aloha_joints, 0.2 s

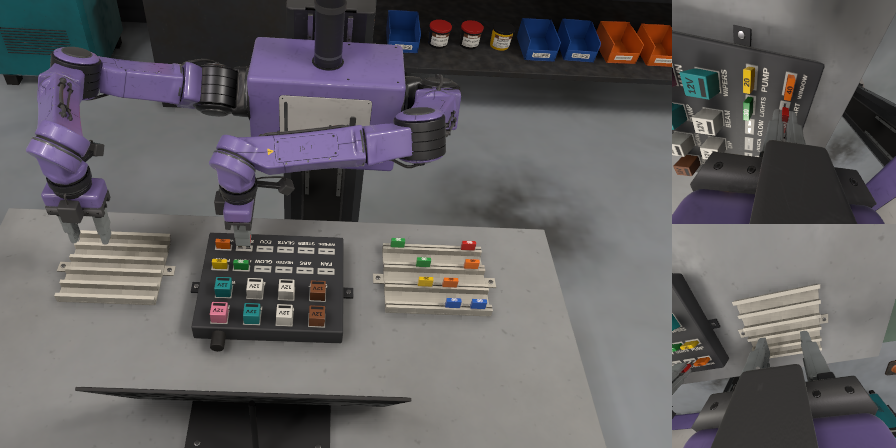R joints 140 68 56 92 -26 -129 66, 481 -414 148, 0 0 -100, 2 -100 0, 46. L joints 115 -8 82 77 -31 -103 25, 404 -148 74, 0 0 -100, -100 -2 0, 8. Torso joints 628. Base. Camera 1230 15 1030, -68 2 -74, -3 100 5
[2.004, -0.137, 1.427, 1.336, -0.542, -1.799, 0.432, 0.08, 2.449, 1.182, 0.974, 1.613, -0.453, -2.243, 1.155, 0.49, 0.628, 0.000, 0.000, 0.000]

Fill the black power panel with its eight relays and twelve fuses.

[1.984, -0.138, 1.410, 1.349, -0.573, -1.766, 0.425, 0.00, 2.448, 1.181, 0.974, 1.611, -0.454, -2.243, 1.154, 0.49, 0.628, 0.000, 0.000, 0.000]
